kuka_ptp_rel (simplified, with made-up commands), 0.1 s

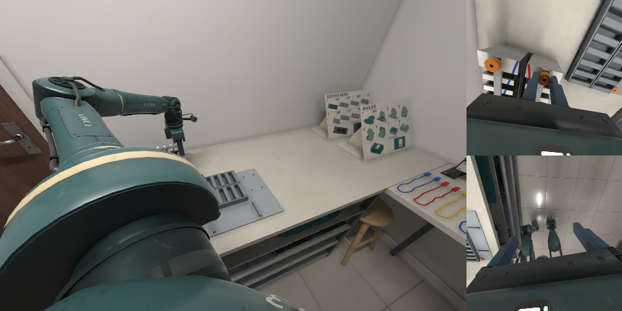R joints 114 37 -90 107 -68 98 -108, 397 -124 313, 0 0 -100, 0 -100 0, 110. L joints 44 109 -68 80 -71 71 -42, 235 688 138, 0 0 -100, -20 -98 0, 23. Torso joints 394. Base. Head 54 36. Camera 81 70 538, 48 65 -59, 81 -59 0

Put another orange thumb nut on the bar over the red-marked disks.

L: PTP_REL {A1 2.88, A2 -0.34, A3 -1.60, A4 0.05, A5 -1.31, A6 0.81, A7 -11.05}
L: GRIP(0.0)
